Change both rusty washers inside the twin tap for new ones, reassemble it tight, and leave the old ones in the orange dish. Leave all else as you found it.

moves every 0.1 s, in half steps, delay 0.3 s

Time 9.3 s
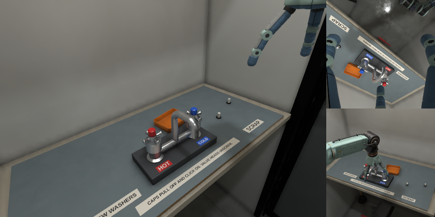C531 R565527335500600500430500428142t500418647i571541647m429541647e581459250

hold
B503499499
B512498496
B524496491
B535494487
B544493484
B552491481
B558489479
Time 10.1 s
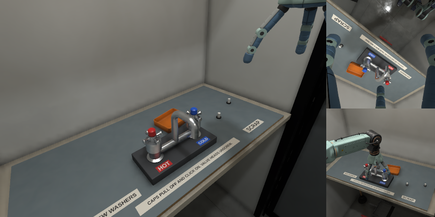C531 R563526341500600500429500429142t500418647i571541647m429541647e579459254

B562489478
B565489477
B564488476
B560489477
B555490480
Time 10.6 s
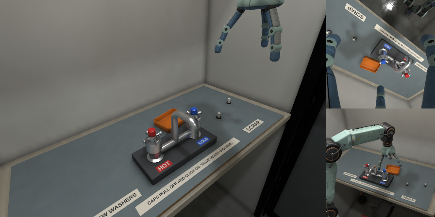C531 R555527368500600500424500435142t500418647i571541647m429541647e564459279

B548492483
B539493486
B528495489
B517497494
hold
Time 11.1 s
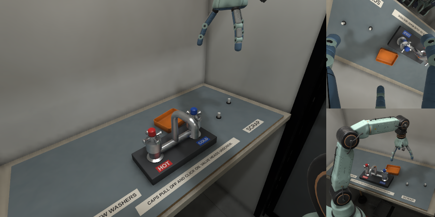C531 R548527397500600500419500441142t500418647i571541647m429541647e550459307

hold
hold
hold
hold
hold
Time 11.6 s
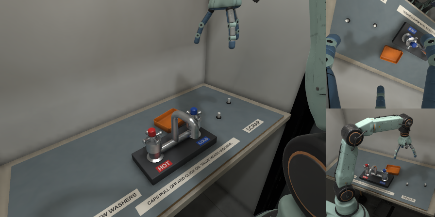C531 R547527402500600500418500442142t500418647i571541647m429541647e547460315

hold
R501498498t500501500i499500500m501500500
R500484500t500512500i490494500m510494500
R497474497
R486486486t500510499i491495499m509495499
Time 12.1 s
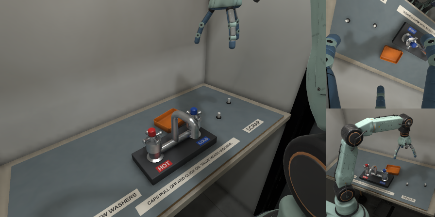C531 R547527402500600500418500442142t500418647i571541647m429541647e547459315

R475508471t500507499i491495499m509495499
R466530463t500506500i490495500m510495500
R461548459t500505500i490494500m510494500
R453566450t500506500i489494500m511494500
R446578441t500507500i490494500m510494500
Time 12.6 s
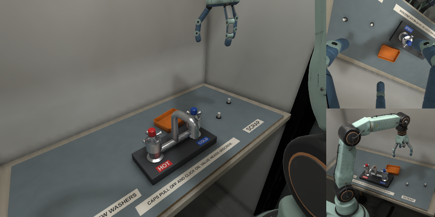C531 R543525398500600500418500442114t500434646i556532646m444532646e547458312

R441584437500498500500t500508500i490494500m510494500
R443582438t500509500i496497500m504497500
R450576444t500509500i496497500m504497500
R458570454t500509500
R470572467t500499500i497499500m503499500
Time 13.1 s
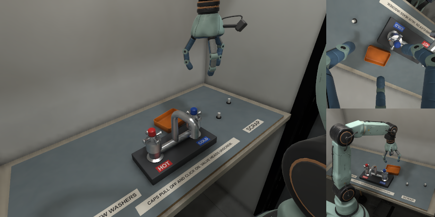C531 R529545383501600500419501442084t500444647i541524647m459524647e545456302

R481576479t500508499i486492497m514492497
R491564492t500504500i499500500m501500500
R498544499t500512499i490494498m510494498
R500522500t500500501i506504501m494504501
hold
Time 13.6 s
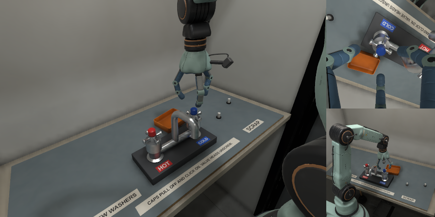C531 R521565373501600500419501442064t500454646i532519646m468519646e543456302

Ri507504501m493504501
hold
hold
hold
R502510501t500513499i490494500m510494500
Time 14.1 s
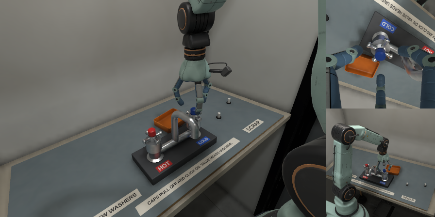C531 R520569373500600500419500442071t500456647i537522646m463522646e542457305

R502522501
R500526500t500513500i490494500m510494500
R500524500t500512500i490494500m510494500
R500514500t500512500i490494500m510494500
Rt500512500i490494500m510494500
Rt500512500i489494500m511494500
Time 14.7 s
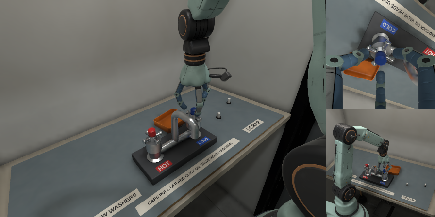C531 R521574373500600500419500442046t500470647i527516647m473516647e542458308

Rt500505500i490494500m510494500
Rt500500499i495497500m505497500
Rt500508497i493496496m507496496
Rt500519491i481489487m520489487
Rt500528484i471484477m530483476
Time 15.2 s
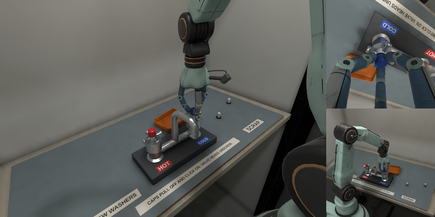C531 R521575373500600500419500442019t500483648i515509648m484509648e541458309

R500494500t500529482i468482474m533481473
R498488499
R498484499t500527483
R500484500i469484476
R500480500
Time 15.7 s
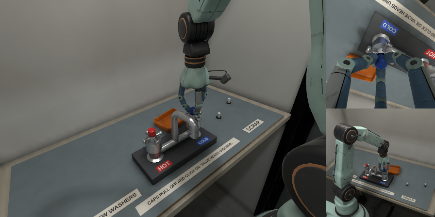C531 R521574373500600500419500442014t500486646i514506646m486509647e541458309

R500480500i468485476m531479474
R500488500
hold
hold
R504488501t500525484i469486477m529479475
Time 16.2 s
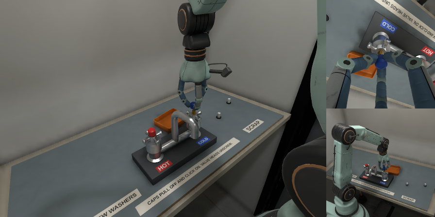C531 R521570373500600500419500442014t500486646i514506646m487510646e542457306

R512478505t500524486i471488480m527479478
R528486511t500522487i472489481m526480479
R543504518t500522488i474489483m525481481
R556522524t500521488m525482481
R565534526t500520489i476489484
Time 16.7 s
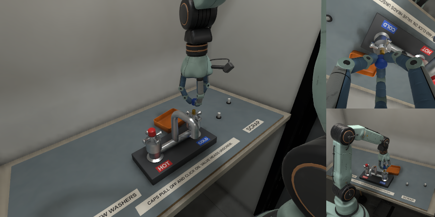C531 R522567374500600500419500442015t500486646i513507646m486509647e543457304

R570548528m525483482
R567558526i477489485
R561572523
R553582518m524483482
R545588518t500519490
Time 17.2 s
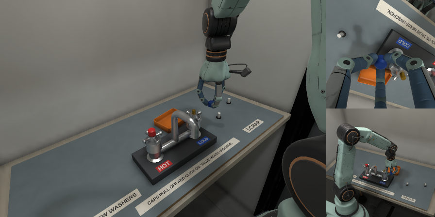C531 R539575381500600500419500442015t500486646i512508646m485508647e544458311

R541590517i478490486
R526580509
R513564503
R504542501
R500522500
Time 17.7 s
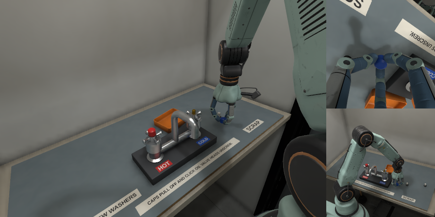C531 R552598385500600499419500442015t500486646i512508646m484508647e547467330

R498510499
hold
hold
hold
hold
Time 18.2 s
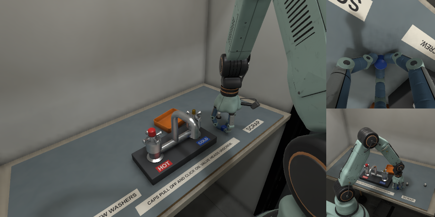C531 R553606386500600500419500442015t500486646i512508646m484508646e548472337

R500500500t500510495i489494494m514492493
R500498500t500501500i499500500m501500500
R499496502t500498500i502501500m498501500
R499494502t500496500i503502500m497501500
R500482500t500489499i509505499m492504499
R498468499t500476499i520511500m481511499
R497450497t500476500i521511501m481511500
R493436496t500485500m487508500
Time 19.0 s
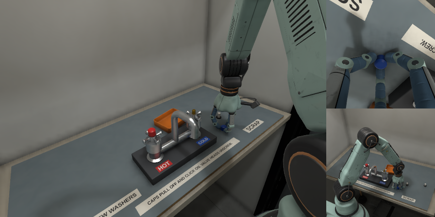C531 R553606386500600500419500442021t500483647i515509646m482510647e548471337

R481418494
R468408488
R460408485
R455422482
R436434477
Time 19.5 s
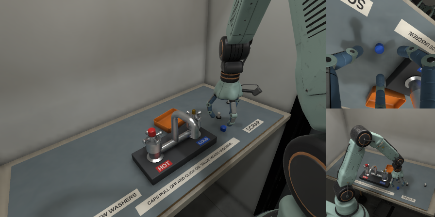C531 R551591385500600500419501442069t500457647i536521647m463521647e547464326

R421450469
R419464468499500502500
R428478473
R443502480
R458524485
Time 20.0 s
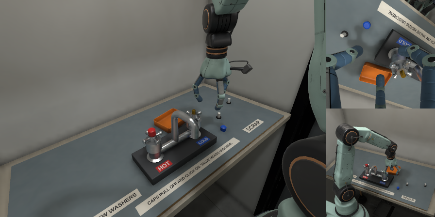C531 R535570379501600501419501442070t500457647i537521647m462521647e544458308

R477544491
R494554498
R500544500
R500528500
R500514500
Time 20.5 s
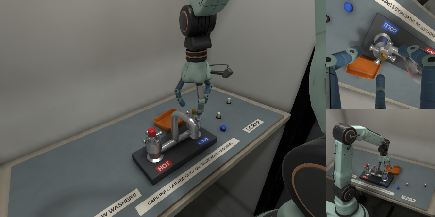C531 R522573374500600500419500442070t500457647i537521647m462521647e542458308

hold
R500500500500502500500
hold
hold
R500500500500498500500t500506500i495497500m505498500
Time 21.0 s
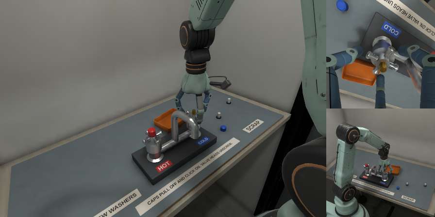C531 R521580374500600500419500442070t500457647i537521647m462521647e540459312

R500502500t500512500i489494500m511495500
Rt500512500i489494500m511494500
Rt500512500i489494500m510494500
Rt500505498i494496498m505496498
Rt500515494i483488492m517489493
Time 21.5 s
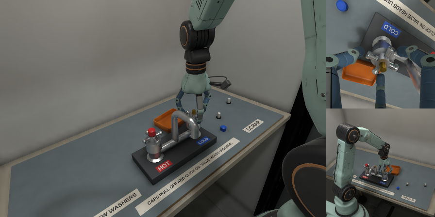C531 R521580374500600500419500442060t500463647i533519647m466519647e540459312

Rt500525489i474481484m526482485
R500498500t500526488i473481483m525484485
R500486500t500529488i479483486m521483487
R500470500i482483488m518483488
R500454500
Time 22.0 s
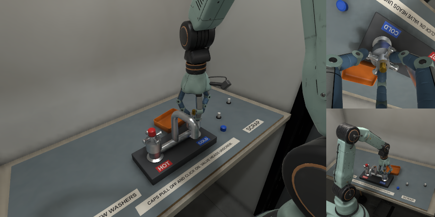C531 R521580374500600500419500442036t500468646i517514643m482515643e540459312

R500448503i482482488
R504454517
R510468532
R515490550
R519514564i483481486m518481487
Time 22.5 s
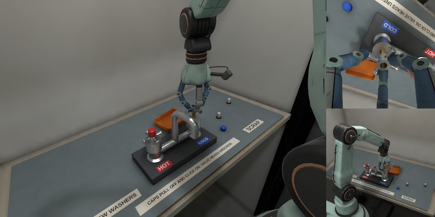C531 R522571374500600500419500442033t500469646i514515643m485516643e542457307

R523538578
R526552590
R531564597
R531570597
R529572593
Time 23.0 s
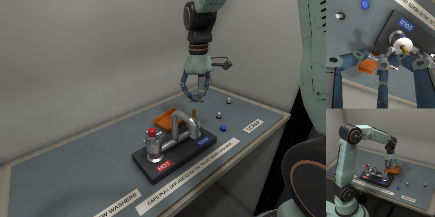C531 R526571388500600499419500442033t500469646i514515643m485515643e541461317

R525570587
R523564575
R519560561t500527489i483480486m517480487
R512560539
R506560521
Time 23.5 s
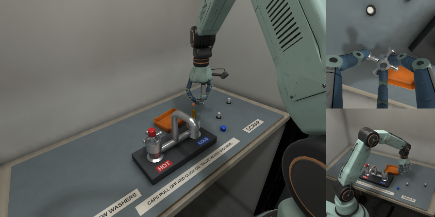C531 R534589414500600499419499442033t500469646i514515643m485515643e541477343

R502542507
R502524501
R500510500
Ri484479486
hold
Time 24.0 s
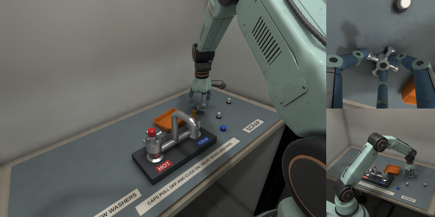C531 R537605423500600499419500442033t500468646i514515643m485515643e541489355

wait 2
Rt500515495i491491494m509491494
R500498500t500501500i499500500m501500500
Rt500498500i502501500m498501500
R500494500t500496500i503502500m497502500
R500482500t500490500i514506502m487506502
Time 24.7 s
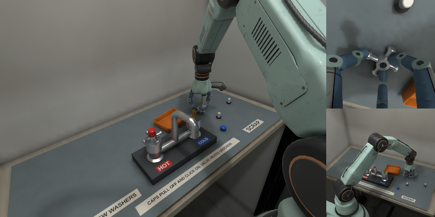C531 R537606424500600500419500442033t500468646i514515643m485515643e541490355

R498468499t500487500i520507503m481507503
R498452490t500493500i517505503m484505503
R494442482t500499500i510502501m490502501
R487440463i505500501
R483444443m497500500
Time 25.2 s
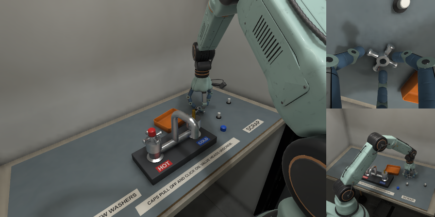C531 R537602423500600500419500442056t500457647i526520645m473520645e542488353

R475438424
R470432412
R468428405
R469430403
R471430404
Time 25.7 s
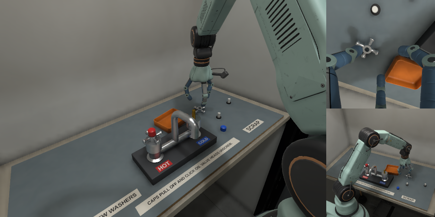C531 R533586411500600500419500442070t500456647i537521647m463522646e541474339

R471432407
R474444423
R479460438
R485484453
R486508461
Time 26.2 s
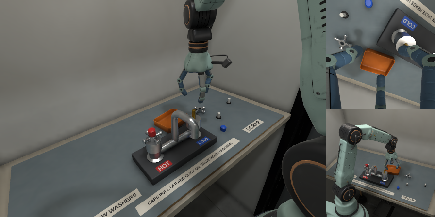C531 R525566386500600501419501442071t500456647i537522647m463522646e542459312

R491538479
R498558493
R500566500
R500566500
R500566500
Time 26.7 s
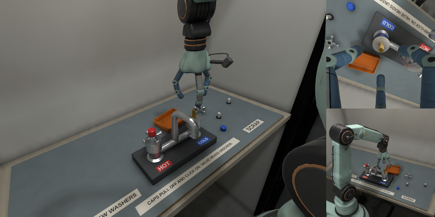C531 R520565373500600500419500442071t500456647i537522647m463522646e543456303

R500560500
R500546500
R500528500
R500512500
hold
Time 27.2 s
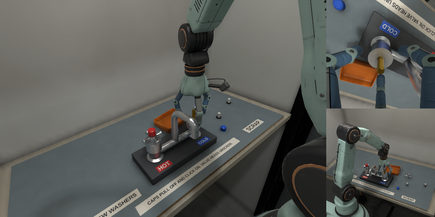C531 R520583373500600500419500442071t500456647i537522647m463522646e539460314

hold
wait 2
R501502498t500512500i489494500m510494501
R501504498
Rt500513500i489494500m510494500
Rt500512500i490494500m511493500
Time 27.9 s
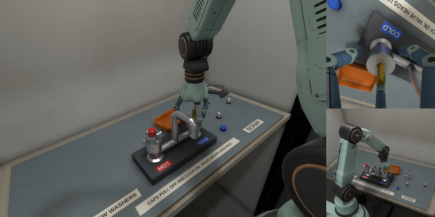C531 R520586373500600500419500442070t500457647i537521647m463522646e539461316

Rt500506498i492495497m508495497
Rt500513494i483490492m517490492
Rt500520490i474485485m526484485
R499498502t500522490i474485485m527484485
R500484500t500521491i474486486
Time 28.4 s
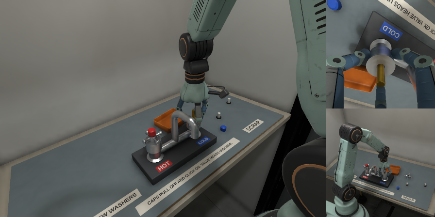C531 R521587373500600500419500442044t500470647i525515647m473516647e539461316

R500468500m526484486
R500456500
R500448500
R500444500
R500442500
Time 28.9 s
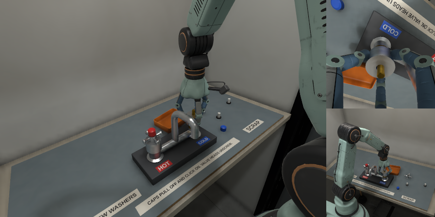C531 R521582373500600500419500442042t500471646i524514646m474515646e539460314

R500444500
R503448503500504500500
R516464506500520500500
R529480512500538500500
R541504517500554500500
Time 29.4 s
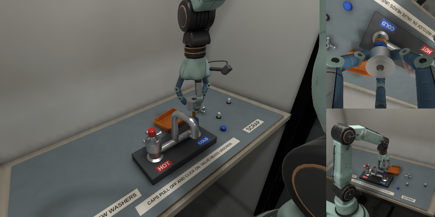C531 R521567373500600500418500442042t500471646i524514646m474515646e543457305

R548524520500564500500
R562542526500582500500
R573550531500600500500
R582556533498608499500
R583556532498610499500
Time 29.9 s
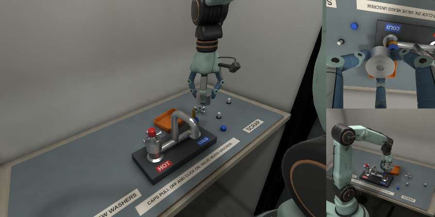C531 R531567377500600500401500485042t500471646i524514646m474515646e544457305

R582554533501610498500
R584554534501610498500
R581554532501608498500
R579554531501606498500
R569550527501590498500
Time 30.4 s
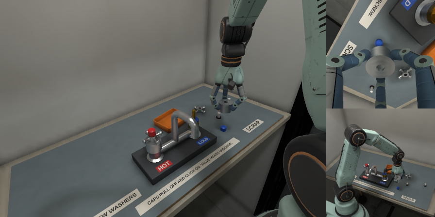C531 R553582386500600500436500576042t500471646i524514646m474515646e547461320

R557550522501578498500
R535554514501550498500
R519556508501526498500
R507544504500512500500
R502524501
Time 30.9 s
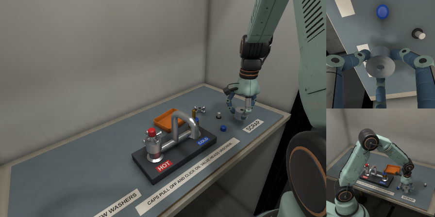C531 R572596393500600500516500599042t500471646i524514646m474515646e555470335

hold
R498502499m525483486
hold
hold
hold
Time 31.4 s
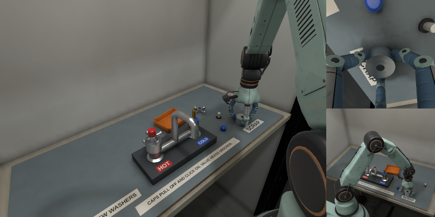C531 R573604394500600500524500597042t500471646i524514646m474515646e557475341

R500500500t500511496i487493494m514491494
R500498500t500501500i499500500m501500500
Rt500498500i502501500m498501500
R500494500t500496500i503502500m497502500
R500482500t500491500i509505500m493504500
R500470500t500491500m493504500
R498458499t500495500i506503500m496502500
R494450498500506500500
R481446492500528500500
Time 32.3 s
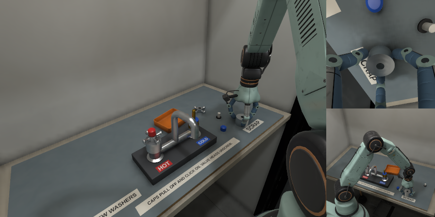C531 R573603394500600500523500597052t500466646i529517646m470518647e557474340

R460448485500552500500
R443450478500572500500
R433454474500586500500
R427456469499598502500
R422454468499606502500
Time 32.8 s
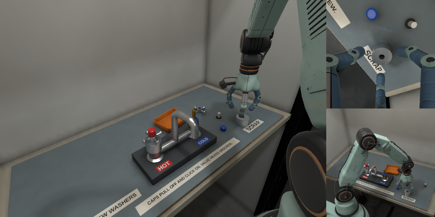C531 R569589392500600500543500590063t500460646i534520647m466520647e554467331

R418452467499608502500
R418452467499608502500
R418450467499610502500
R419452468499608502500
R427458472499598502500
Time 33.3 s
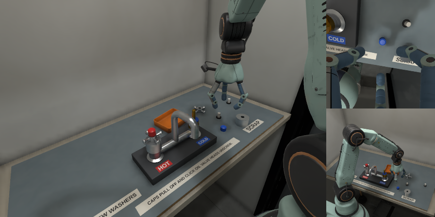C531 R548576384500600500598500522063t500460646i534520647m466520647e547460316

R434464476500586500500
R446474480500572500500
R457490482499558502500
R472518489499540502500
R485546495499522502500
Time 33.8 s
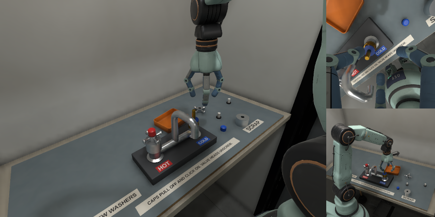C531 R527564376501600500575500433063t500460646i534520647m466520647e544456304

R494560498
R498562499502502501500
R500562500
R500558500500500500500
R500546500
